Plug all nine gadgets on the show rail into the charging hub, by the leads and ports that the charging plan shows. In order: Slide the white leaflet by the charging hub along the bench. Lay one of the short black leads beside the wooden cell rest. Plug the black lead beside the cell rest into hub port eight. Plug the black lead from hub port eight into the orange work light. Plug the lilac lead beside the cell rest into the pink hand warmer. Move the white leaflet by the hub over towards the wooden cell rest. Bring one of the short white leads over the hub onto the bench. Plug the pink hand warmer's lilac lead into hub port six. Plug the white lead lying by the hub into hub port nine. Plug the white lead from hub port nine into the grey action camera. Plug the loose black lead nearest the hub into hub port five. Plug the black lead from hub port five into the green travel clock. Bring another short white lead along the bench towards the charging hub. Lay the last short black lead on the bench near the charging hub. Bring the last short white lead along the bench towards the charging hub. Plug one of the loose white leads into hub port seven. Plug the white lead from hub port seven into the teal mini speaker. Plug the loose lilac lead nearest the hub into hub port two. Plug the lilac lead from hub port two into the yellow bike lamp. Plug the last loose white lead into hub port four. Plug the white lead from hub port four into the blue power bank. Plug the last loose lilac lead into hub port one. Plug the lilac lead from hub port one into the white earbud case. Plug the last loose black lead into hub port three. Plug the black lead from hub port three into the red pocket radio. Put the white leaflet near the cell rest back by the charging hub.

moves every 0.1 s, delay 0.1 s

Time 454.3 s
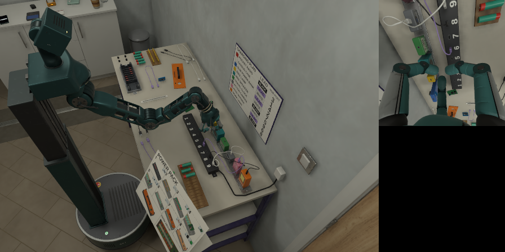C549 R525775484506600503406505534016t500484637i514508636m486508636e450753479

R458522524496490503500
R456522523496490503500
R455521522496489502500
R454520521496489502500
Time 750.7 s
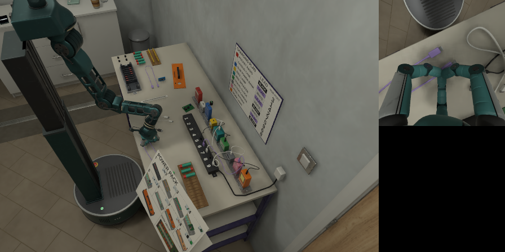C549 R442817493492599515554492584000t500491635i506503632m492504636e391748508

R499480500501500493500t500512492
R499482500501500493500m516491486
R499487500501500495500t500512491
R500492500500500497500
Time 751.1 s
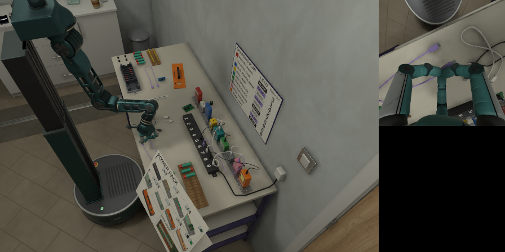C549 R442809493501599516553486584000t500491636i506504632m492504637e385749509

Ri489494492
hold
hold
Ri499499504
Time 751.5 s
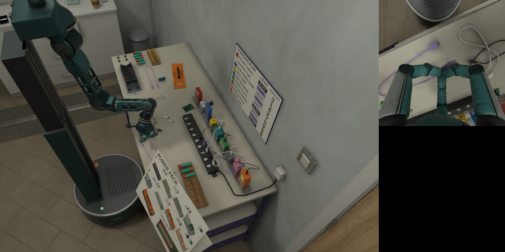C549 R442807493504599516552484584000t500491636i506503633m492504637e384749509

Ri504503507
hold
Ri507504507
Ri509505508
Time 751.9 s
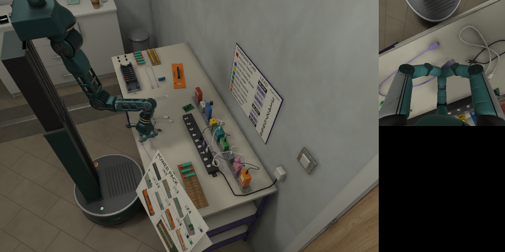C549 R442807493504599516552484584000t500491637i507504635m492504637e384749509

Ri511506508
Rt500512490i512507508
Ri509505506
hold
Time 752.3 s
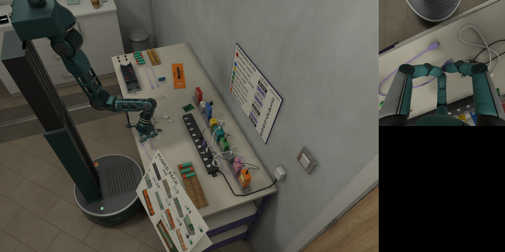C549 R442807493504599516552484584008t500491637i517510643m492504637e384749509

Ri493496502
Ri493496502
Ri493496502
Ri492496501
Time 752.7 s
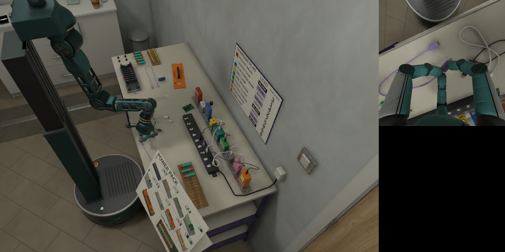C549 R442807493504599516552484584009t500491637i518510648m492504637e384749509

Ri495497502
Ri492496501
Ri492496500
Ri492496500
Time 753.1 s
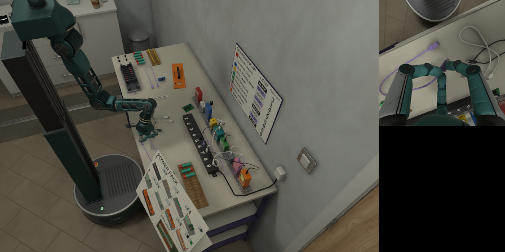C549 R442807493504599516552484584006t500491637i514508652m492504637e384749509

Ri492496500
Ri492495499
hold
hold
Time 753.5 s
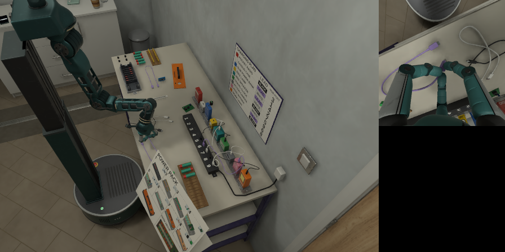C549 R442807493504599516552484584003t500491637i511507654m493504637e384749509

hold
hold
hold
hold
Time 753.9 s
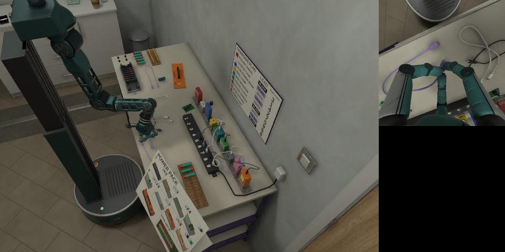C549 R442807493504599516552484584003t500491637i511506655m493504637e384749509

hold
hold
hold
hold
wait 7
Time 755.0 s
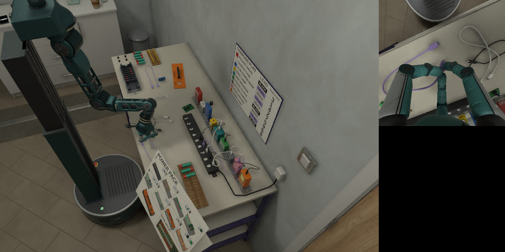C549 R442807493504599516552484584003t500491637i510506655m493504637e384749509

hold
hold
hold
hold
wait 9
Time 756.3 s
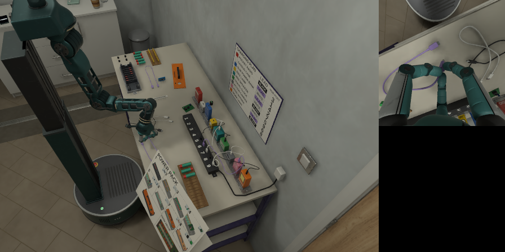C549 R442807493504599516552484584002t500491637i510506654m493504637e384749509

hold
hold
hold
hold
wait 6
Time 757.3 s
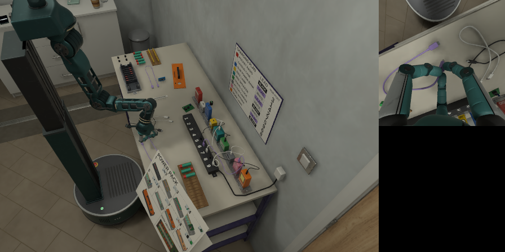C549 R442807493504599516552484584002t500491637i510506654m493504637e384749509

hold
R501499499500499500500
R502497498499499500500
R503493496498498499500
R505490494496497499500
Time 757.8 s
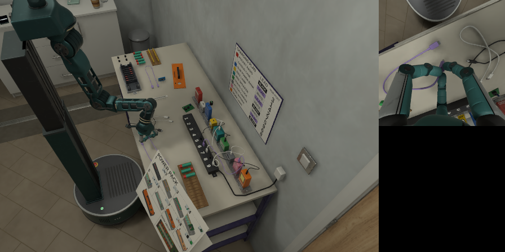C549 R442807492504599516552485584002t500491637i510506654m493504637e384749509

R507487492495496499500
R509483490493496498500
R510479488492495498500
R512475487491494498500
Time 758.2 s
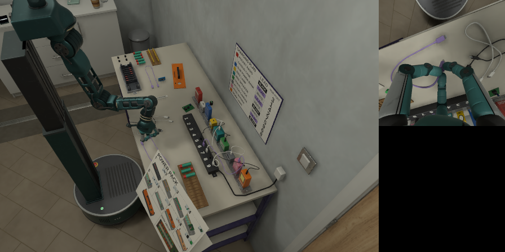C549 R445801489505599509547490588002t500491637i510506654m493504637e385749509

R513470487489493498500
R513466487488492498500
R512460487487491498500
R511455488485492498500
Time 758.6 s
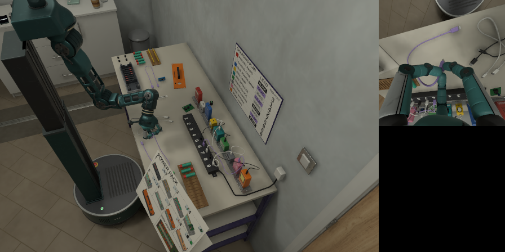C549 R450789483508600495538502593002t500491637i510506655m493504637e389748510

R510450490484492498500
R509447492485493498500
R506446496485494498500
R504446499485495499500
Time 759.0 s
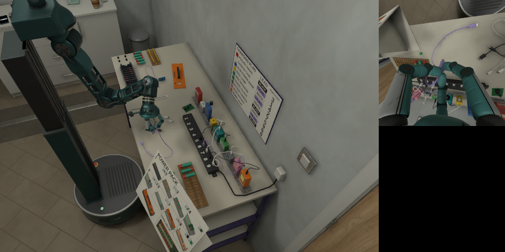C549 R454769478512596475527521594002t500491637i510506655m493504637e393747511

R501445501486495499500
R500444503487496498500
R498445505489497498500
R498446507490498498500
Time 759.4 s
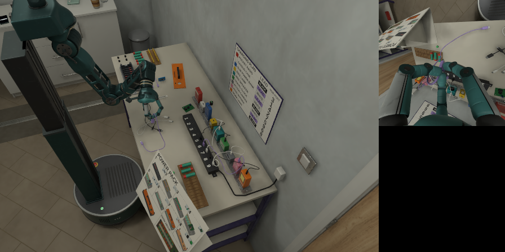C549 R455745478517589457522539590002t500491637i510506655m493504637e400745514

R499447507490498497500
R500450507491498498500
R501452505493499498500
R503454504494500498500
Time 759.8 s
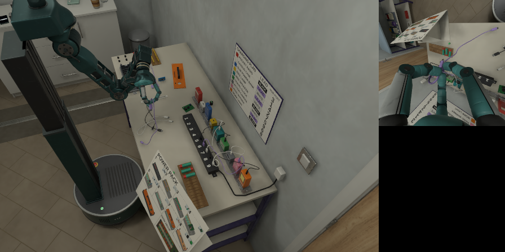C549 R455723480522581446520550584002t500491637i510506655m493504637e410740520

R506457501494500498500
R509461499494499499500
R511465497495499499500
R512469496496498499500
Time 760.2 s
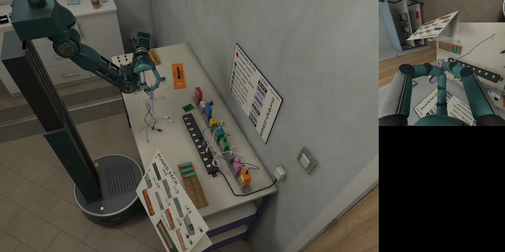C549 R457705481524576440521556580002t500491637i510506655m493504637e421731524

R513476494496498500500
R515483494496497500500
R518492496498495501500
R521500497499494502500
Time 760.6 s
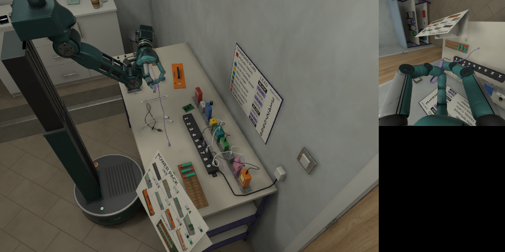C549 R463694479526573436519561577002t500491637i510506655m493504637e428725524

R522510499500493502500
R522518502501491503500
R522525506502490504500
R520530509502490504500
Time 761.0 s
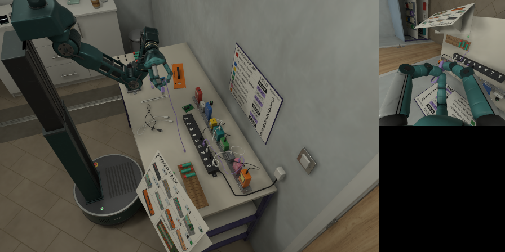C549 R472697478529574439509561579002t500491637i510506655m493504637e428725523

R519536513503489505500
R518540517504488505500
R518543521505487506500
R519544523506487506500
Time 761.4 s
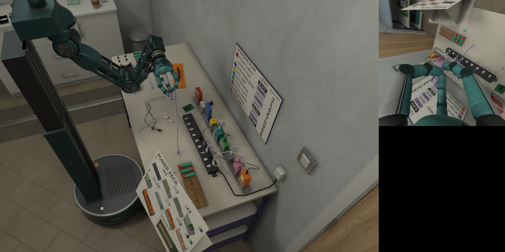C549 R480712484532578447492558581002t500491637i510506655m493504637e422731522

R520544525506486506500
R521544526506486505500
R521544527506486505500
R521544527506486505500
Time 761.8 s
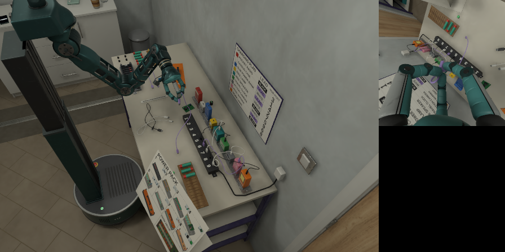C549 R489731494534585460471550582002t500491637i510506655m493504637e416735522

R521544528506486505500
R521544528507486505500
R520546526507486505500
R518547524507486505500
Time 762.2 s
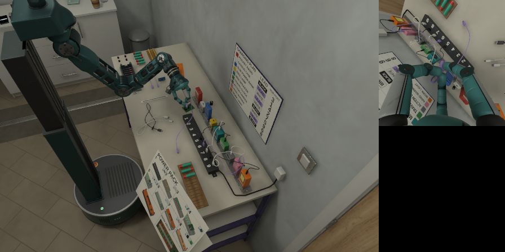C549 R497750506534591474452540578002t500491637i510506655m493504637e414737522

R516548522507486505500
R513547520508487504500
R510545518508489504500
R507542515508491503500
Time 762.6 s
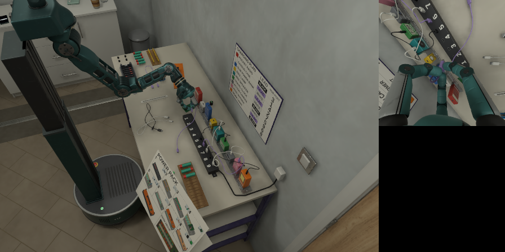C549 R504770516530595490435528570002t500491637i510506655m493504637e413738521

R505537512507492502500
R503533510507493502500
R501529508506495502500
R500525505505496502500
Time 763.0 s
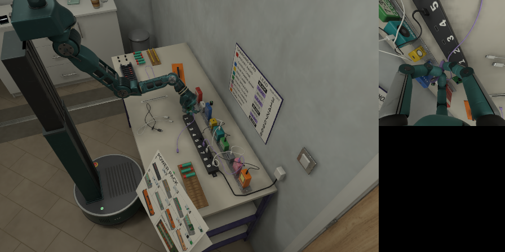C549 R506786522525597503426517565002t500491637i510506655m493504637e413737520

R498521502504497501500
R498517501503497501500
R498513500502498501500
R499508500502499500500
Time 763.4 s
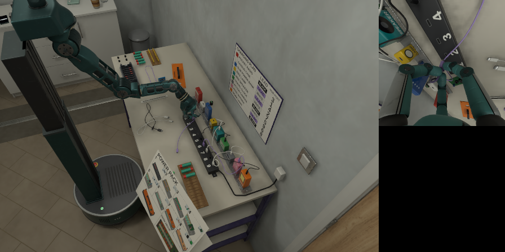C549 R506796524523597511422512562002t500491637i510506655m493504637e413738519

hold
hold
R500500500
hold
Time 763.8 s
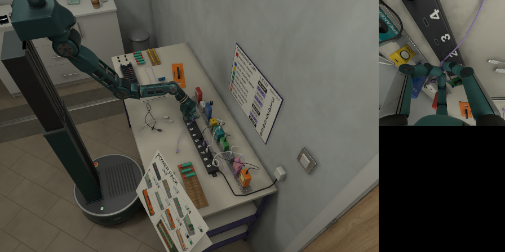C549 R505798524523597512422510561002t500491637i510506655m493504637e413738518

hold
hold
hold
hold
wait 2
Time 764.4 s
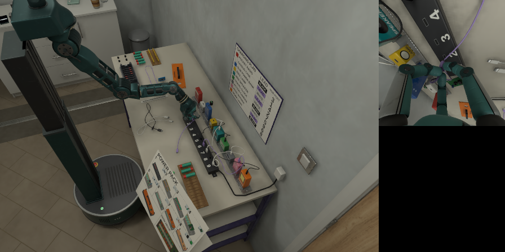C549 R505798524523597512422510561002t500491637i510506655m493504637e413738518

hold
hold
hold
hold
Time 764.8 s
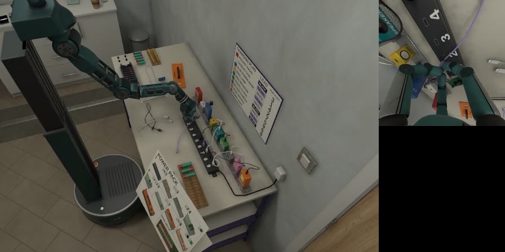C549 R505798524523597512422510561002t500491637i510506655m493504637e413738518

hold
R503501498500499501500
R505502496
R506502494500499502500
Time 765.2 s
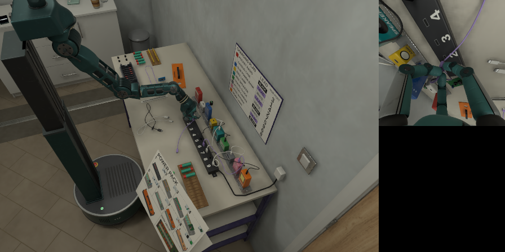C549 R506798524522597512421510561002t500491637i510506655m493504637e414737518

R506502494
R507501494499500502500
R505503495
R504504497
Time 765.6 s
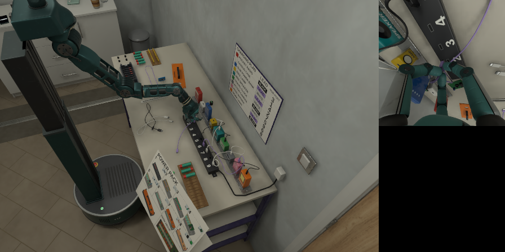C549 R508799521519597512421508560002t500491637i510506655m493504637e418735518

R501507499
R499506500
R498504501
R496502504
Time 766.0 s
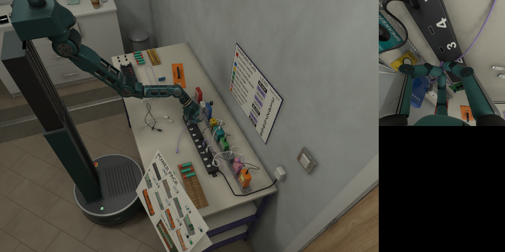C549 R509801521519597512421508560002t500491637i510506655m493504637e420733518

R495500506500499500500
R493500507
R493500508
R495500506
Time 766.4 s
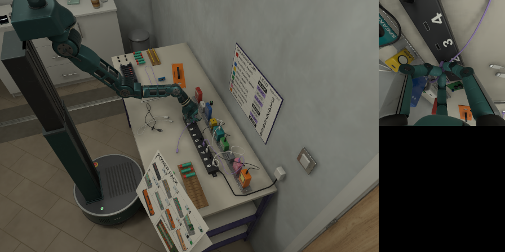C549 R506802523519597512420508560002t500491637i510506655m493504637e417735518

R497500503
R499500500
R501500499
R502501499
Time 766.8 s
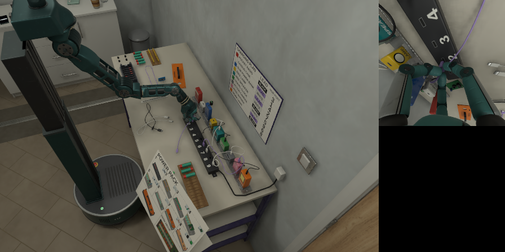C549 R505802524519597512420508560002t500491637i510506655m493504637e416736519

R501503499
R500504500
hold
R499503500
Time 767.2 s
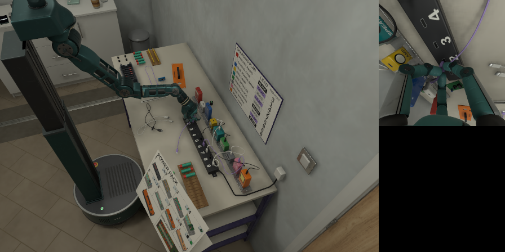C549 R506802524519597512420508560002t500491637i510506655m493504637e417735519

hold
hold
hold
hold
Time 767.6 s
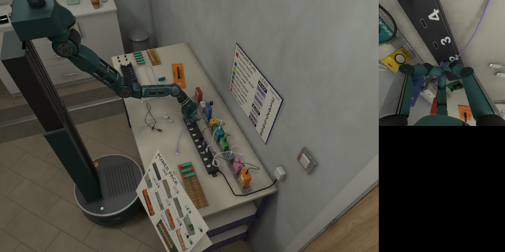C549 R506802524519597512420508560002t500491637i510506654m493504637e417735519

hold
hold
hold
hold
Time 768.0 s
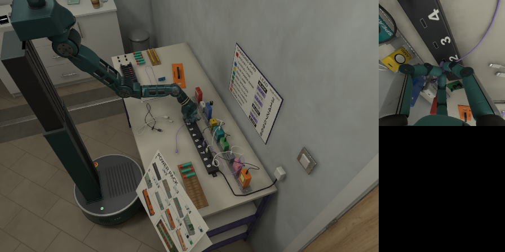C549 R506802524519597512420508560002t500491637i510506654m493504637e417735519

hold
hold
hold
hold
